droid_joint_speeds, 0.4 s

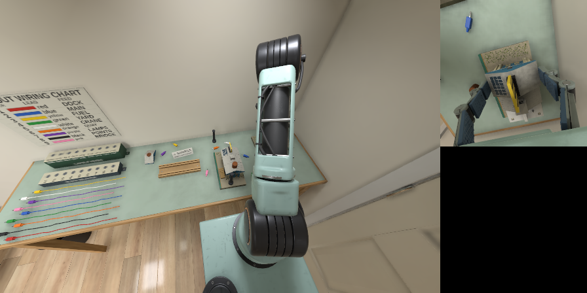R joints 13 50 -23 84 22 51 -132, 535 -268 121, -1 0 -100, 100 -1 -1, 95. Torso joints 412. Base. Head -11 52. Camera -6 120 741, 60 -12 -79, -20 -98 0

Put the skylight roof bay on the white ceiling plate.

[0.04, 0.05, 0.02, -0.02, 0.01, -0.03, -0.02, 0.38, 0.000, 0.000, 0.000, 0.000, 0.00, 0.00]
